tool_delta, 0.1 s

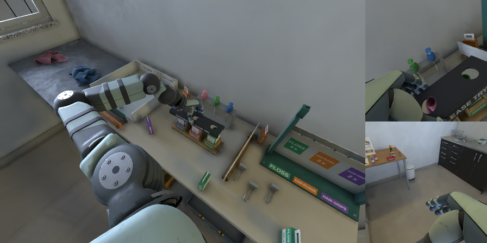R 551 191 -174, 68 73 12, -6 21 -97, 81, tips 13 -10 103, 18 89 104, 3 90 105, -11 90 102. L 62 533 464, 29 93 -23, -61 -1 -79, 54, tips 13 -5 105, 17 -72 105, 3 -72 105, -11 -72 102. Base. Head 58 50. Camera 1516, 0 77 64, 100 0 0

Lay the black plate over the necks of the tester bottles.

R500500500500500500500 L495474514500500501486t499470495i500516498m500509498r500504500 B500500500
